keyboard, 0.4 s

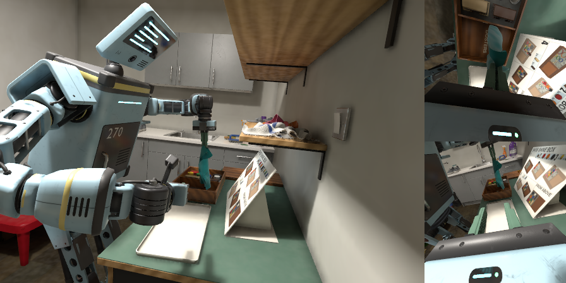R -90 239 646, 9 17 98, 100 -1 -9, 39. L -22 193 1141, 8 100 -1, 98 -8 -19, 3. Base. Camera 1259, 1 15 99, 100 -9 0

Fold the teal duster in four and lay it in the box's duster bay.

L> a55 r13 w10 k1 l3 x3
